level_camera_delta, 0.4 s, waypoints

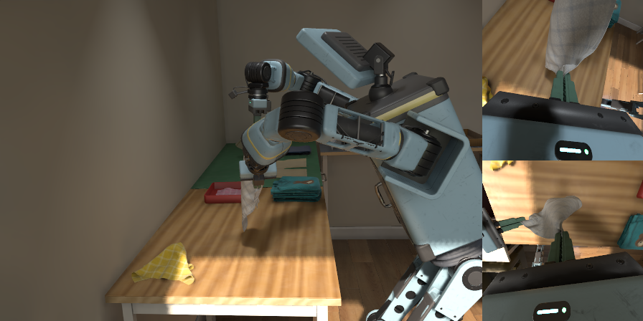R 39 269 1597, -7 100 -2, -12 1 99, 2. L 28 412 1454, -3 68 74, 100 -1 4, 2. Base. Camera 1430, -1 22 98, 100 6 0

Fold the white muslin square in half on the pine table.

R513514513502468499498 L509486490481503500498 B500500500
